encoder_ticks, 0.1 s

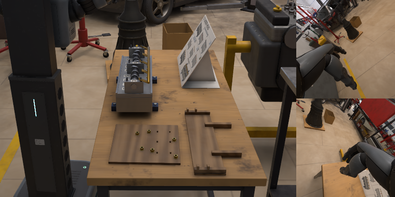R joints 114 88 -103 132 74 -82 101, 541 -245 321, -1 0 -100, 82 -57 -1, 24, tips 17 26 124, 25 67 125, 6 67 125, -13 40 66. L joints 86 80 -69 132 70 -76 76, 541 139 323, 0 0 -100, -100 0 0, 70, tips 17 13 122, 29 -105 124, 6 -43 74, -13 -40 66. Torso joints 676. Base. Camera -1759 -675 865, 89 8 -45, 10 -100 0
3345,3052,871,3545,2885,1116,3192,24,17,26,124,25,67,125,6,67,125,-13,40,66,3023,2960,1259,3551,2847,1179,2908,70,17,13,122,29,-105,124,6,-43,74,-13,-40,66,676,0,0,2048

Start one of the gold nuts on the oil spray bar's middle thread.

3344,3052,871,3545,2884,1118,3191,24,17,26,124,25,67,125,6,67,124,-13,40,66,3024,2956,1258,3547,2846,1178,2908,70,17,13,122,29,-105,124,6,-44,74,-13,-40,66,676,0,0,2006
